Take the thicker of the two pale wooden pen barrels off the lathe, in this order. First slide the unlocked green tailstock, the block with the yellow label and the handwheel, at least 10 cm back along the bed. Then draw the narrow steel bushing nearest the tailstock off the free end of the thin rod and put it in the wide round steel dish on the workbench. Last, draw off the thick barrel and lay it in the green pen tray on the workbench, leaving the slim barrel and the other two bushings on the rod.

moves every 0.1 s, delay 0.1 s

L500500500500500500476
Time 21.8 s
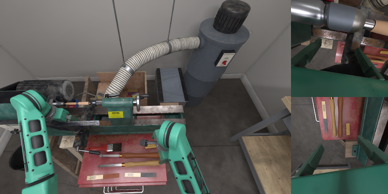C557 R515665283488599502474495596104e557627197 L397662317500599514600501495104e429623222

R502499501501502500500 L500495500
R505497503502506500500 L501488500
R510494506503511500500 L501478500
R514491509504515501500 L501469499
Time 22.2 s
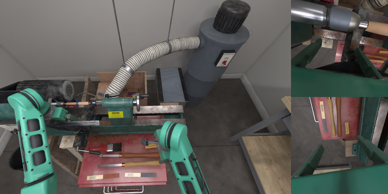C557 R517663284489599506482492598104e557627196 L398657317500599514600501495095e429622223

R518488511505519501500 L501459499
R522486513507523501500 L502452500
R524484514508525502500 L502448500
R524483512507525503500 L502448499
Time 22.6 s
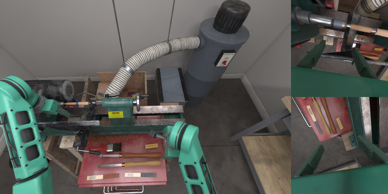C557 R524658289490598517510484598104e559628194 L398640317499599515600501495080e428618226

R524483511507524504500 L496450499499494502500
R524482512508524504500 L487453498499486505500
R524482511509524504500e502502496 L479464496500479508500e501469501
R525481509509525505500e503502491 L474476494501475510500
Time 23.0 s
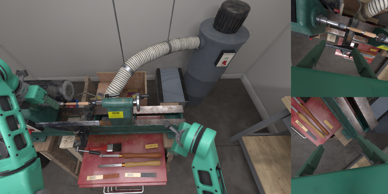C557 R536650295493594533549474583104e561630190 L393618316490599513599508514080e426605231

R525481509509524506500e502501494 L473486495502474510500e502486498
R525481508508523507500 L472491495503474510500e501492499
R525479508509524507500e502502493 L472493494504473511500e501500500
R525479506509523507500 L474496493505474511500e500504500
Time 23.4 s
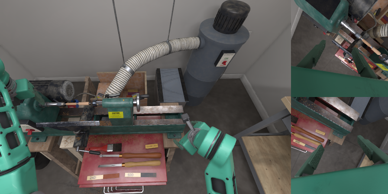C557 R547642298498589546578472557104e561631187 L382614313471595509584520551080e427602230

R526477506510523508500e501499496 L475495493506474511500e500505501
R526478505510523508500e501499490 L475496493507474510500
R525477504511522509500e501500491 L476495493508475510500e500503501
R525478504511521509500 L476494492508475511500
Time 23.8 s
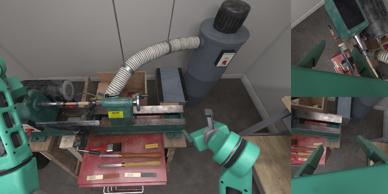C557 R557632300504582557593476528104e562630185 L372611311456590505559524577080e427603231

R525477503511521510500 L477496491509475511500
R525476502512521510500 L478494491511476512500
R523478501511519509500 L479495490511477511500
R520481500509516509500 L480495490511477511500
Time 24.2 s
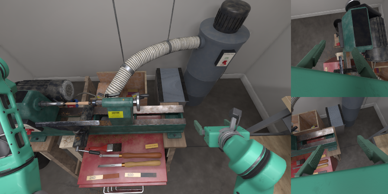C557 R567622301512573568599489494104e562631182 L363609307441581499523518596080e427605231

R514485500507511507500 L482495492511479510500
R510490500506508504500 L485497492510482509500
R506494500503505502500 L489497493508486508500
R502497500501502501500 L492497495505491506500
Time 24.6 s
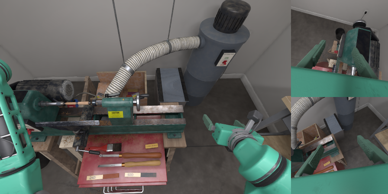C557 R573616301517567572597500478104e562631180 L355607303431572491490503599080e426607230

R501499500 L496498498503495503500
hold
hold
hold
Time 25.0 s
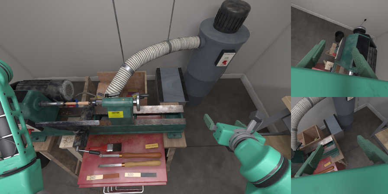C557 R573616301517567572597500477104e562631180 L354606302430571490486500599080e426608230

B500497499
B501489496
B502479493
B503468489
B504458486
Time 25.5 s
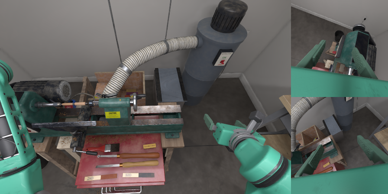C557 R573616301517567572597500477104e564631180 L354606302430571490486500599080e429608231

B505449483
B506443481
B506438479
B506435478
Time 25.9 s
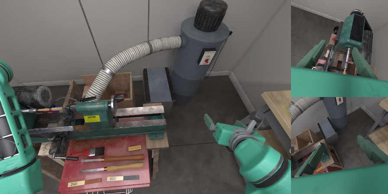C557 R573616301517567572597500477104e565631180 L354607302430571490486500599080e430608232

B505433477
B505434477
B505436478
B506441480
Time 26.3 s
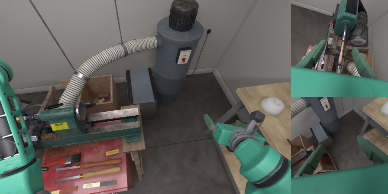C557 R573616301517567572597500478104e565631180 L354607302430571490486500599080e430608232

B505447482
B504454484
B504462487
B503472490
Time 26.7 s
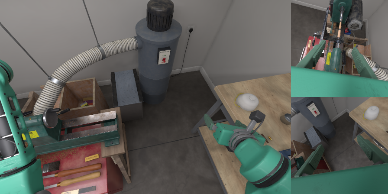C557 R573616301517567572597500478104e563631180 L354607302430571490486500599080e428608231

B502483494
B501493498
hold
hold
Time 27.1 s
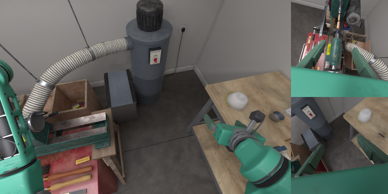C557 R573616301517567572597500478104e561631180 L354607302430571490486500599080e426608230

hold
hold
L501507500500499499486
L501515500501498497500
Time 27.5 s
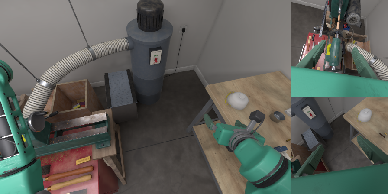C557 R573616301517567572597500477104e562631180 L354607302430571490486500599080e426608230

L502526500501497495500
L502532501501497493500
L503539501501496492500
L503540501502496492500
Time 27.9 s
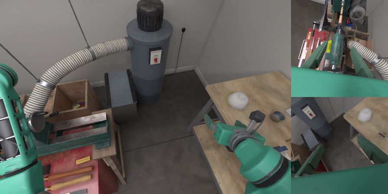C557 R573616301517567572597500477104e562631180 L355619302437576488481500598066e425610229

L503541501501496493500
L502538500501497495500
L501530500
L501522500
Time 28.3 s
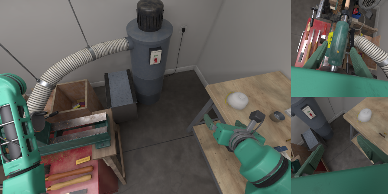C557 R573616301517567572597500477104e562631180 L356635303444582486476500597066e425613228

L501516501
L500512500
L500507500
L500502500
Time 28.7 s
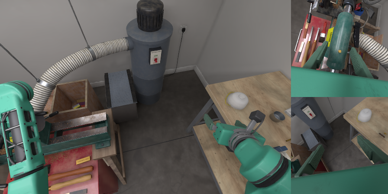C557 R573616301517567572597500477104e562631180 L356642303444582486476500597066e425615227

hold
hold
L500500500500500500472
hold
hold
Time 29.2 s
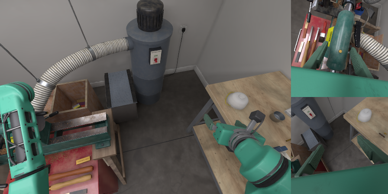C557 R573616301517567572597500477104e562631180 L356642303444582487476500597066e426615227

hold
hold
hold
hold
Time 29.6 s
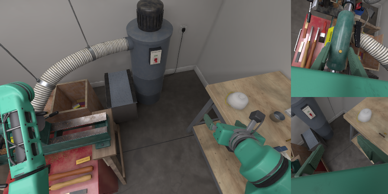C557 R573616301517567572597500477104e562631180 L356642303444582486476500597049e426615227

hold
L501499500
L506499502
L514499503
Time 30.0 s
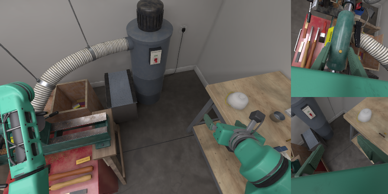C557 R573616301517567572597500477104e562631180 L356642303444582486476500597049e426615227

L525499506
L536500508
L543500510500500498500
L547500511
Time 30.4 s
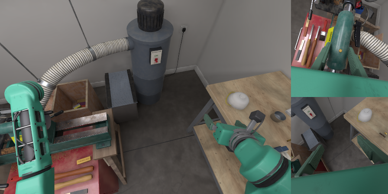C557 R573616301517567572597500477104e562631180 L366642305442581486477500597049e430616227

L548500511
L548500511
L548500511
L548500511
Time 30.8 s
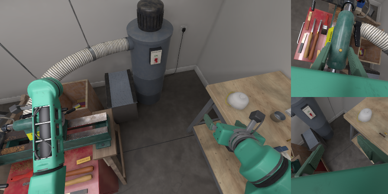C557 R573616301517567572597500477104e562631180 L382642309443581486477500597049e436615228

L544500510
L538501509
L529500507
L522500505
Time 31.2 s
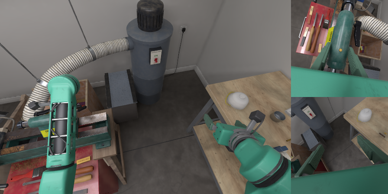C557 R573616301517567572597500477104e562631180 L395642312443581486476500597049e440614230

L512500503
L505500501
hold
hold
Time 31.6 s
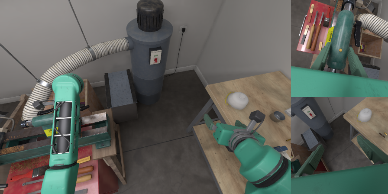C557 R573616301517567572597500477104e562631180 L397642312443581486476500597049e440614230

hold
hold
L500500500500500500500
hold
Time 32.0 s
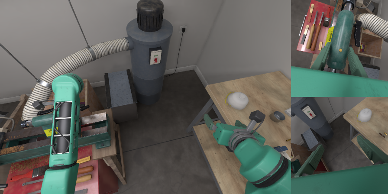C557 R573616301517567572597500477104e562631180 L397642313443581486476500597049e440614230

hold
hold
L501500500500500500513
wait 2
L500500500
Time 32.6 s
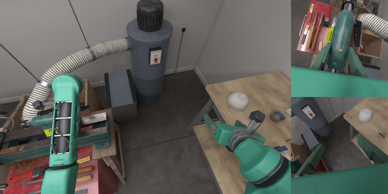C557 R573616301517567572597500477104e562631180 L397642313443581486476500597049e440614230

hold
hold
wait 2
L500499500
L500493500500500499500
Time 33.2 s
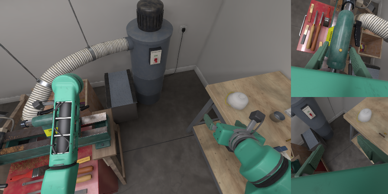C557 R573616301517567572597500477104e562631180 L397642313443581486476500597062e440614230

L499485500
L497475500
L494468498
L482465496500500502500
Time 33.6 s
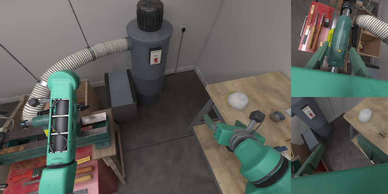C557 R573616301517567572597500477104e562631180 L396634312444582486477500597062e439610232

L467468492499500504500
L455479489498500506500
L447490488498500508500
L445498487498500508500
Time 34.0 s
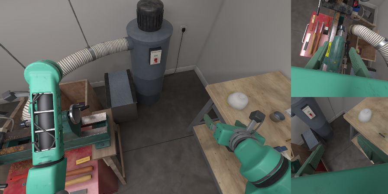C557 R573616301517567572597500478104e562631180 L381622309439578485477500597062e434609231

L445498487498500508500
L445499487499500509500
L445501487499501509500
L445504487499501507500
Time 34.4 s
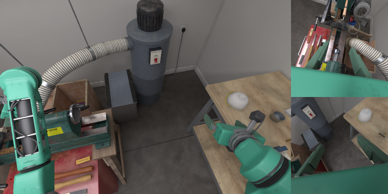C557 R573616301517567572597500478104e562631180 L357622303430569483476500597062e428612229

L446506488499500506500
L447510488
L449514488
L455514490
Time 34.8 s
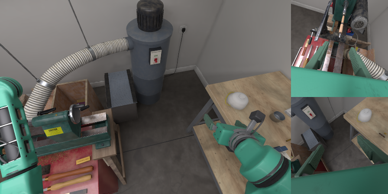C557 R573616301517567572597500478104e562631180 L337625298426565482476500597062e422612228

L462514492
L473511494
L483507496
L491504498
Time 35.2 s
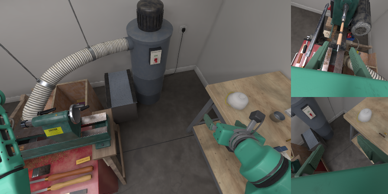C557 R573616301517567572597500478104e562631180 L320630294426565482476500597062e415611227

L497502500
hold
hold
hold
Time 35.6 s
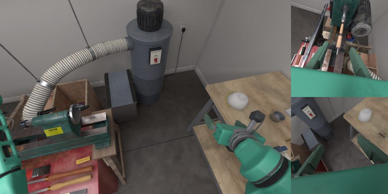C557 R573616301517567572597500477104e562631180 L319631294426564482477500597062e415611227

hold
L499506500500500500464
L497512499
L496518499
L495521499
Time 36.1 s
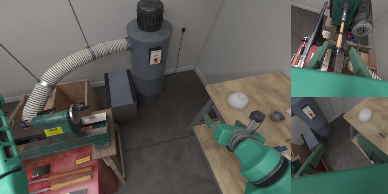C557 R573616301517567572597500477104e562631180 L317635293426564482477500597062e415612227

L496520499
L497516500
L498511500
L499509500
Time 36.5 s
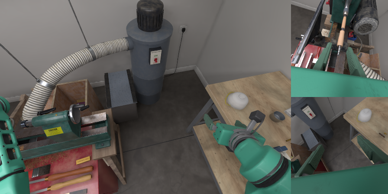C557 R573616301517567572597500477104e562631180 L316643293426564482477500597035e415613226

L499506500
hold
hold
hold
L501500500500500500474
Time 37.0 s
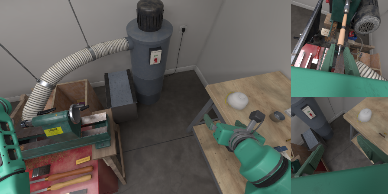C557 R573616301517567572597500477104e562631180 L316644293426564482477500597026e414613226

hold
L500500500
hold
hold
hold
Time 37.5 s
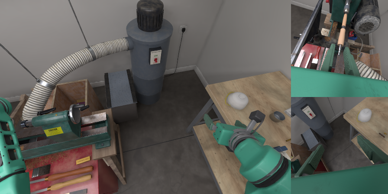C557 R573616301517567572597500477104e562631180 L316644293426564482477500597021e415613226

hold
hold
hold
hold
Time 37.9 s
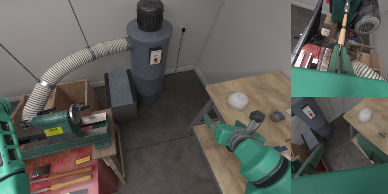C557 R573616301517567572597500477104e562631180 L316644293426564482477500597008e415613226

L501499501
L506499502
L513500503
L517500504
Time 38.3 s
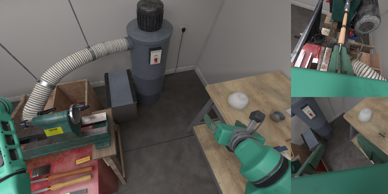C557 R573616301517567572597500477104e562631180 L318644294426564482477500597008e416614226

L518499504
L519495504
L521490504
L519478502
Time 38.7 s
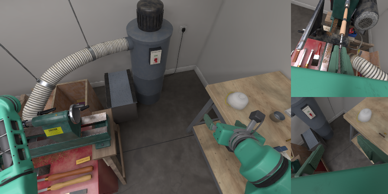C557 R573616301517567572597500477104e562631180 L327642295425564482477500597008e419615225

L518465501
L521462501500503500500
L528468502499506500500
L533479502499511500500
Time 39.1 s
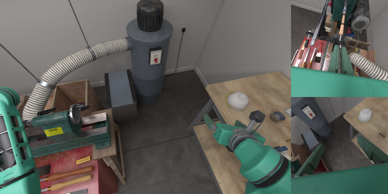C557 R573616301517567572597500477104e562631180 L336628296425564486482500598008e423616224

L535485504500516500500
L536491504500518500500
L539493505500518500500
L540493506499518500500
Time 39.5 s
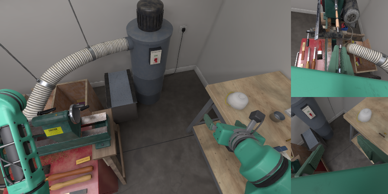C557 R573616301517567572597500477104e562631180 L352623298423564505507500600008e431622214

L541493505499518500500
L541494505500518500500
L540494505500517500500
L535495504500515500500
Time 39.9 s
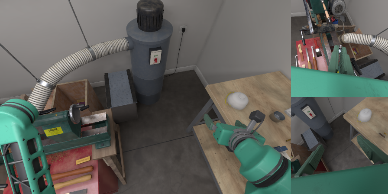C557 R573616301517567572597500477104e562631180 L370620300427564525533501595008e437625205

L530495504500513499500
L521497502500509499500
L514498502500506500500
L507499501500503500500
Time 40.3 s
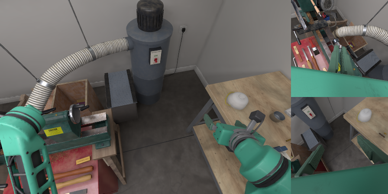C557 R573616301517567572597500477104e562631180 L380618301432564535546500589008e440627200

hold
hold
hold
B497497497
B490490489
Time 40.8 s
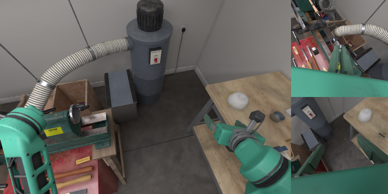C557 R573616301517567572597500477104e562631180 L380618302432564536547500588008e440627200

B479481477
L502502499 B468472466
B461465459
B457461455
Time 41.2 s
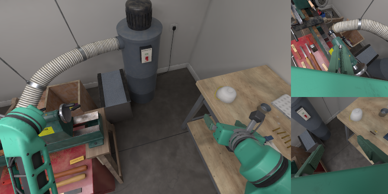C557 R573616301517567572597500477104e562631180 L380618302432564536547500588008e440627200

B456461454
B459464456
B466469463
B475477473
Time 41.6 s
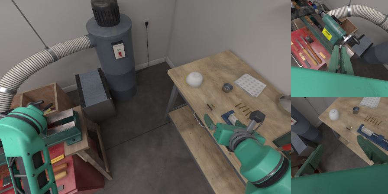C557 R573616301517567572597500478104e563631178 L381618301432564535547501589008e442627199

B485487484
B496496493
B503500495
B506501489
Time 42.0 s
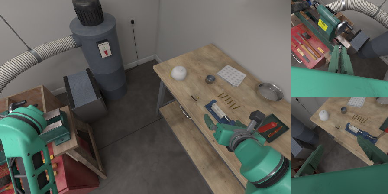C557 R573616301516567572597500478104e561631180 L380618302432564536547500588008e440627200

B508500480
B510499472
B513499466
B516499459
